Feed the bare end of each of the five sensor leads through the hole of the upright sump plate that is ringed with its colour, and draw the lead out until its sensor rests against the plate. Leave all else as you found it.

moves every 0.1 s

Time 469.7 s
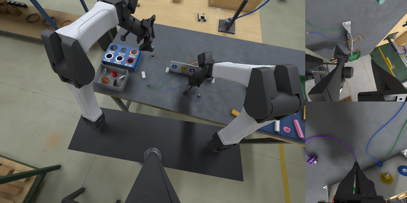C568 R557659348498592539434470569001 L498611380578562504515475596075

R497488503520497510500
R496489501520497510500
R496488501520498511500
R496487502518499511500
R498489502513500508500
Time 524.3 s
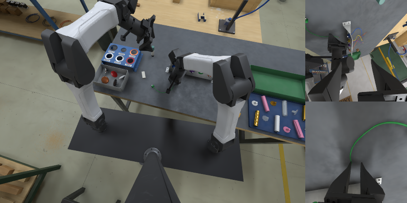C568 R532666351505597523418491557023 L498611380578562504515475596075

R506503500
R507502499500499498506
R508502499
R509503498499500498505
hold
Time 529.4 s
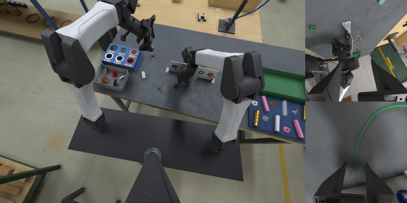C568 R547665348508599507433501574049 L498611380578562504515475596075

R502517497
R503516496498501499496
hold
R503513495498501499496
hold
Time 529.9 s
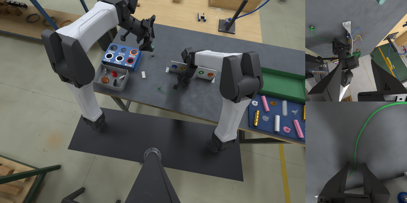C568 R547667349508599507433500574037 L498611380578562504515475596075

R504514495498501499496
hold
R503514495498501499496
hold
R504514495498501499496
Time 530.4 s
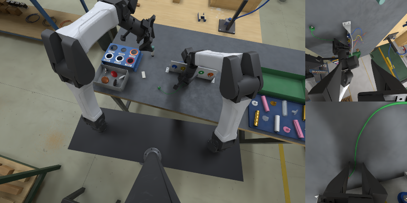C568 R547667349508599507433500574030 L498611380578562504515475596075

hold
R503514495498501499496
hold
R503514495498501499496
hold
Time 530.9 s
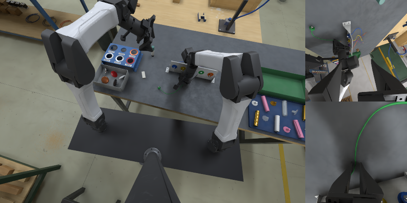C568 R547667349508599507433500574020 L498611380578562504515475596075

R504514495498501499496
hold
R503514495498501499496
hold
R503514495498501499496
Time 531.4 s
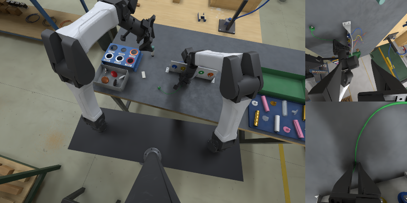C568 R547667349508599507433500574013 L498611380578562504515475596075

hold
R503514495498501499497
hold
R503514495498501499497
hold
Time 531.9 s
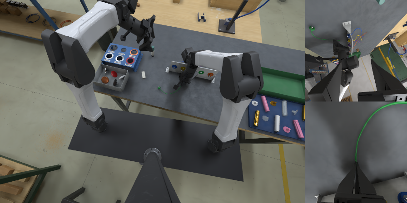C568 R547667349508599507433500574001 L498611380578562504515475596075

hold
R507498494501494500500
R512483492504486500500
R518477489505480500500
R520475494508479501500
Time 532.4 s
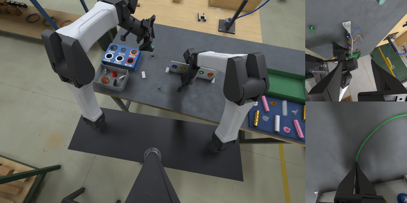C568 R550664345507599509423499564001 L498611380578562504515475596075

R520479498509479502500
R520484499509479501500
R520489497507479501500
R520492495506480501500
R520493494505480502500
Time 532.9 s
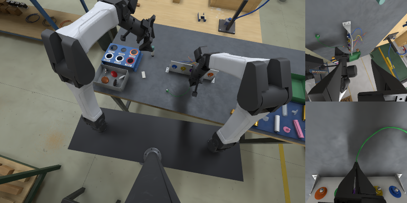C568 R560658343500598521407493535001 L498611380578562504515475596075

R520492495506480502500
R520491496506480502500
R520491497506479502500
R521490498506479502500
R522490500506479503500
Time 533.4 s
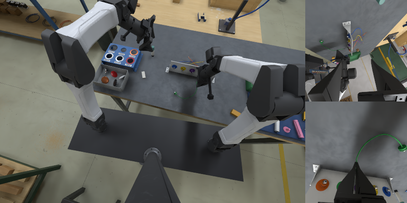C568 R569656341490596525401489502001 L498611380578562504515475596075

R522487503506480503500
R521486505505481503500
R515487505504487502500
R508489506
hold
